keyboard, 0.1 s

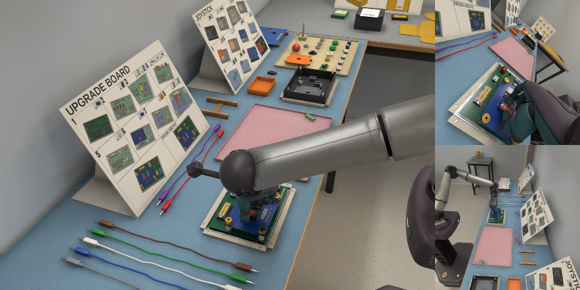R 54 658 673, 0 100 0, 34 0 94, 5, tips 18 33 106, 18 60 108, 7 44 63, -10 42 56, -22 42 51. Base. Camera 693, -2 57 82, 100 3 0

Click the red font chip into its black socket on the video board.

> f1 x5
